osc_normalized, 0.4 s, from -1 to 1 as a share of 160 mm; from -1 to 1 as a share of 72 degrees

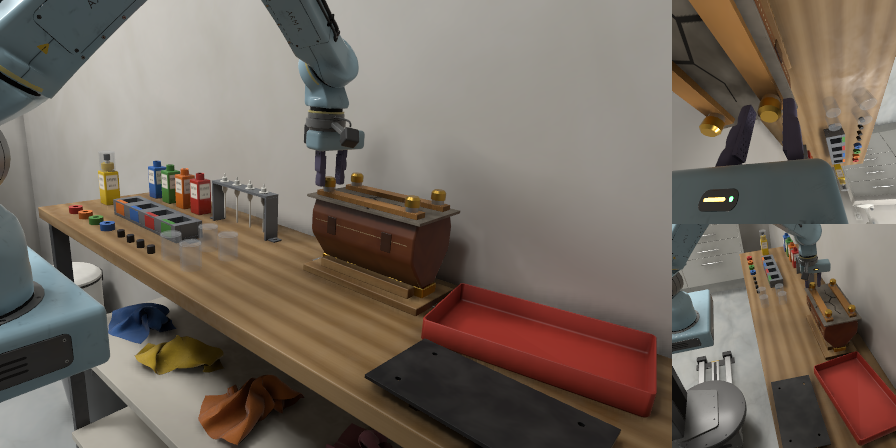R 582 -82 187, 0 0 -100, -99 15 0, 33. Base. Camera -27 -654 350, 72 63 -28, 67 -74 5

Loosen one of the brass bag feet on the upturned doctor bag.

[0.040, 0.062, -0.001, -0.005, 0.001, -0.657, 0.08, 0.000, 0.000, 0.000]
